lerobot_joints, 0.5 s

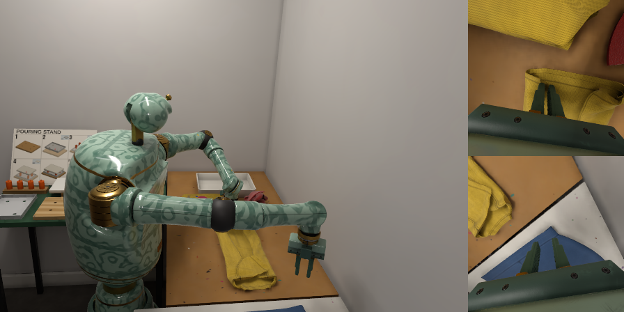R joints 102 7 -109 38 -103 97 -78, 651 -136 142, 0 0 -100, 98 -21 0, 25. L joints 91 63 -112 118 101 -81 1, 371 292 16, -10 -3 -99, 97 20 -10, 8. Torso joints 300. Base. Camera 441 -1140 878, -3 94 -34, 100 6 7
{"right_j1.pos": 101.7, "right_j2.pos": 7.0, "right_j3.pos": -108.6, "right_j4.pos": 38.2, "right_j5.pos": -103.3, "right_j6.pos": 97.2, "right_j7.pos": -78.3, "right_grip.pos": 23, "left_j1.pos": 91.0, "left_j2.pos": 63.5, "left_j3.pos": -112.1, "left_j4.pos": 118.3, "left_j5.pos": 101.3, "left_j6.pos": -80.5, "left_j7.pos": 1.2, "left_grip.pos": 7, "t1.pos": 300.4, "forward.pos": 0.0, "left.pos": 0.0, "turn_left.pos": 0.0}

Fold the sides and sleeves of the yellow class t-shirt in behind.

{"right_j1.pos": 101.7, "right_j2.pos": 7.0, "right_j3.pos": -108.6, "right_j4.pos": 38.2, "right_j5.pos": -103.3, "right_j6.pos": 97.3, "right_j7.pos": -78.3, "right_grip.pos": 23, "left_j1.pos": 90.8, "left_j2.pos": 63.3, "left_j3.pos": -112.2, "left_j4.pos": 117.9, "left_j5.pos": 102.8, "left_j6.pos": -80.8, "left_j7.pos": 0.6, "left_grip.pos": 6, "t1.pos": 300.3, "forward.pos": 0.0, "left.pos": 0.1, "turn_left.pos": 0.0}
